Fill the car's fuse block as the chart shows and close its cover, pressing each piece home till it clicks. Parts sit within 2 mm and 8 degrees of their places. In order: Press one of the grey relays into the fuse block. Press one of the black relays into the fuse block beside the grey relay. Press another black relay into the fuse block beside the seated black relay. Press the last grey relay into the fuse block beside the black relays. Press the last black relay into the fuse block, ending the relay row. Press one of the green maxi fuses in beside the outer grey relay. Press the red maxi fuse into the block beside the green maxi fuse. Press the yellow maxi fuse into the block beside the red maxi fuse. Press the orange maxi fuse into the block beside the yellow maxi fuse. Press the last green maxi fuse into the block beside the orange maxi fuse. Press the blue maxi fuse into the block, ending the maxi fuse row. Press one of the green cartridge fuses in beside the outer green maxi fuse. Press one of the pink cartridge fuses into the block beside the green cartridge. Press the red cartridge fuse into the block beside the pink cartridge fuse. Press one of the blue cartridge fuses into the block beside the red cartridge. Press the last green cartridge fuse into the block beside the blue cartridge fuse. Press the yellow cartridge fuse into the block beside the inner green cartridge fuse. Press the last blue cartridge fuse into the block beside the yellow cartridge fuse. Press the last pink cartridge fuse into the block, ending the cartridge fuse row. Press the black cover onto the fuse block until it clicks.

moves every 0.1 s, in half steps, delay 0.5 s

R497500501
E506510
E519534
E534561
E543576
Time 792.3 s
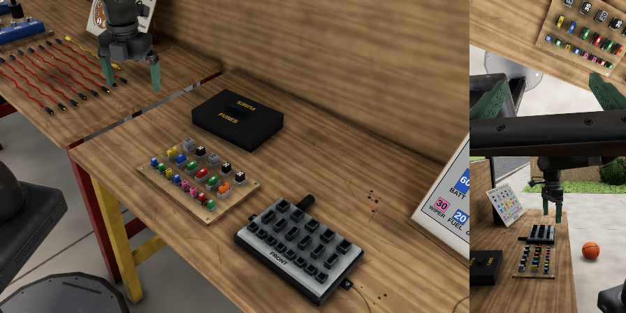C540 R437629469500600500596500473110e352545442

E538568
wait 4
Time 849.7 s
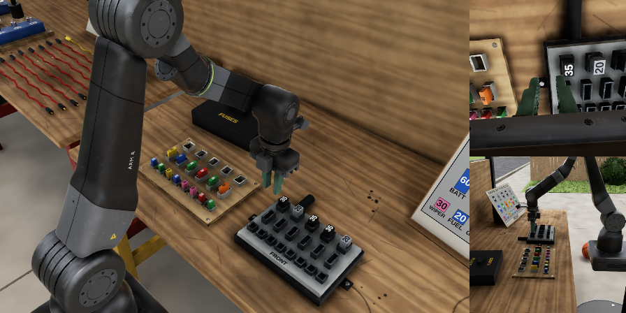C540 R517678433500600500572500430022e462556394

R441538532
R469536517
R488520506
R496504499
hold
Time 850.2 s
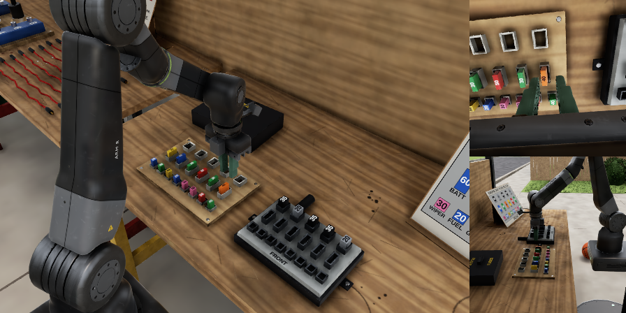C540 R491679448501600500572499430022e450554398

hold
hold
R501500498
R502500497
hold
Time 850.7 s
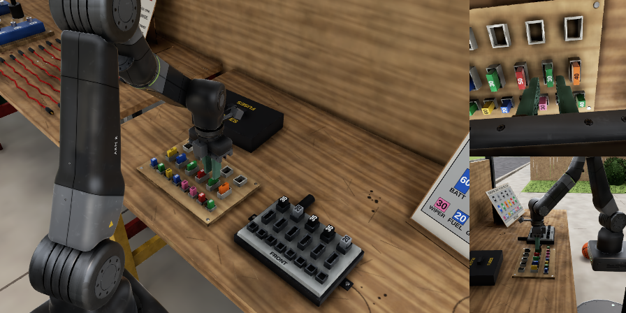C540 R482685453500600500572500430022e447556404

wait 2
R500512500
R500526500
R499528497
R499520497
R499510497
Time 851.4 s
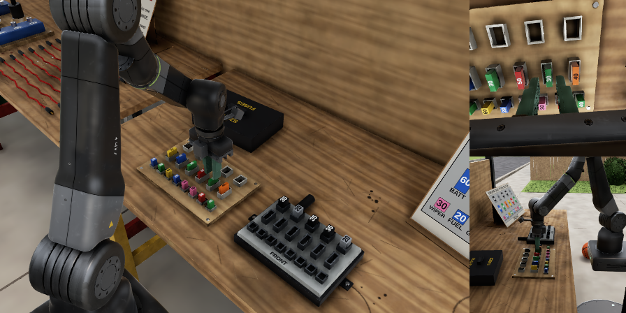C540 R483686453500600500572500430022e448556404

hold
hold
R500498500500500500478
hold
hold
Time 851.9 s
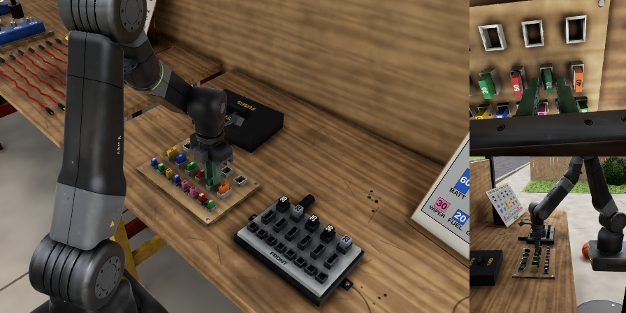C540 R483691453500600500572500430022e449558408

hold
hold
hold
R499496497
R499474497
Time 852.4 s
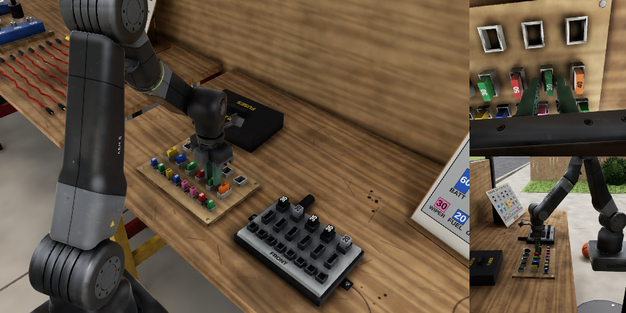C540 R483691453500600500572500430016e449559408

R502452494
R520438478
R541440458
R559458439
R571478430
R577492424
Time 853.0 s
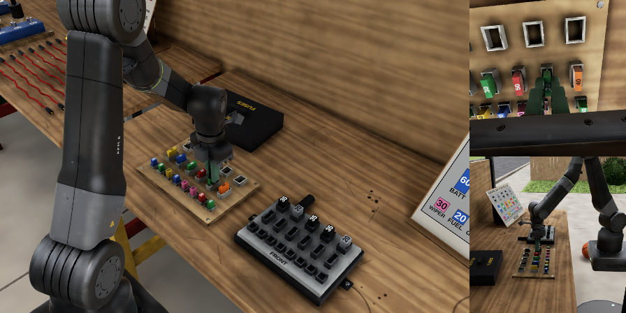C540 R483688453500600500572500430008e449558407

R578498423
R578500423
R577500424
R577500424
R578500423
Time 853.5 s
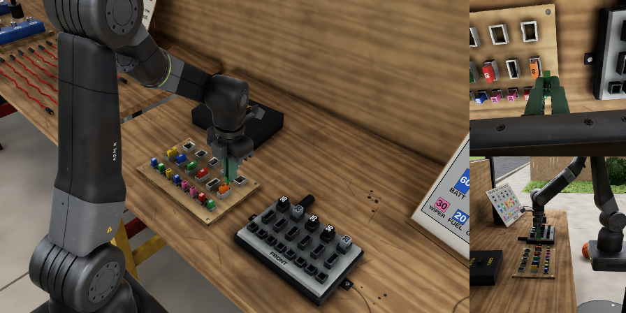C540 R497677440500600500572501430008e450552394

R578498423
R578498423
R577500424
R577500424
R577502424
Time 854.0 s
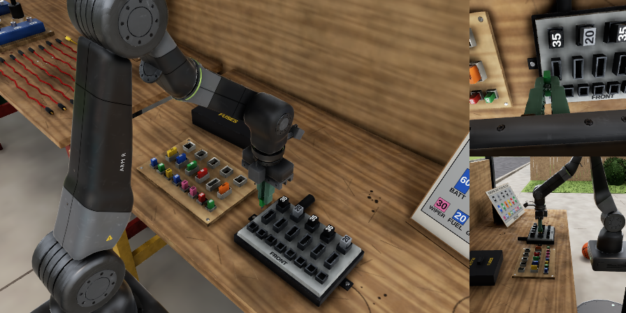C540 R517677419499600500572501430008e460553387

R575504428
R562510438
R544514455
R522510476
hold
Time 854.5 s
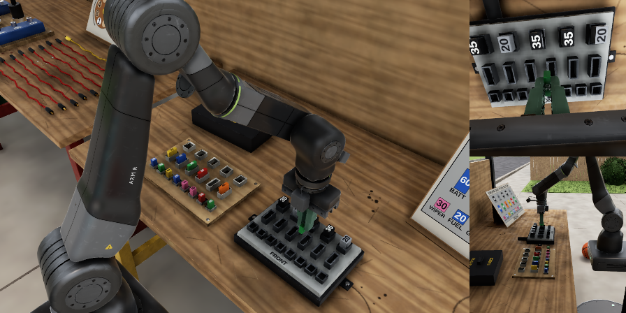C540 R538677399499600500572501430008e471555382

hold
hold
hold
hold
hold
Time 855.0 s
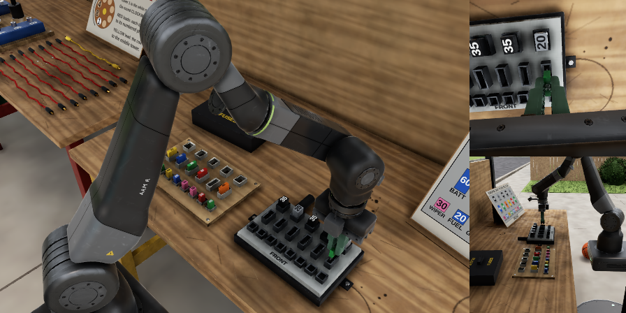C540 R551679387500600500572500430008e482559378

R496498502
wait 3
R498508499
R497518498
R498526499
R497526501
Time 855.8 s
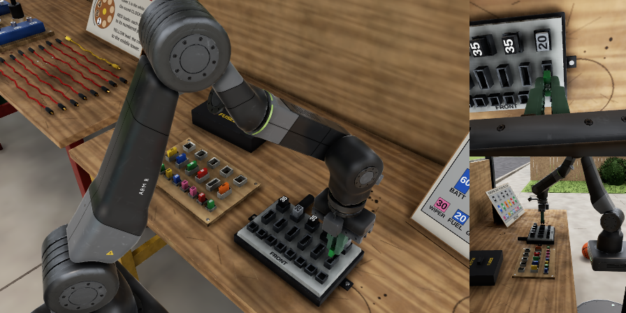C540 R550679388500600500572500430008e481559378

R498526499
R498524499
R498524499
hold
R498506499
R498496499
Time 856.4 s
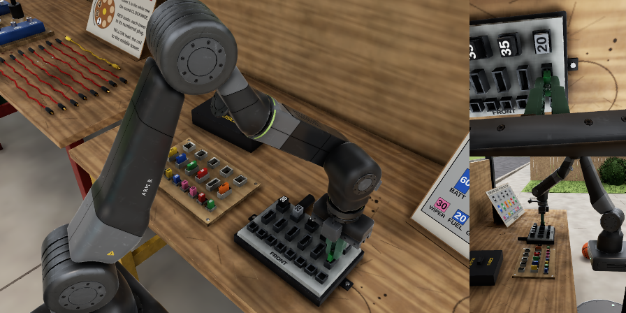C540 R550684388500600500572500430008e484561379

R498494499
hold
hold
R498494499501500498514
hold
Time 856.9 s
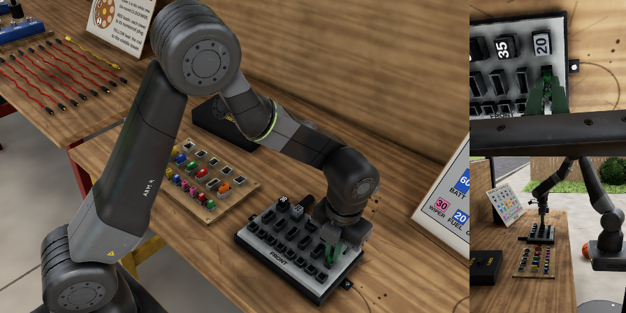C540 R550686388500600500572500430008e485562379

hold
hold
R496498499
hold
R497488501
R497470501
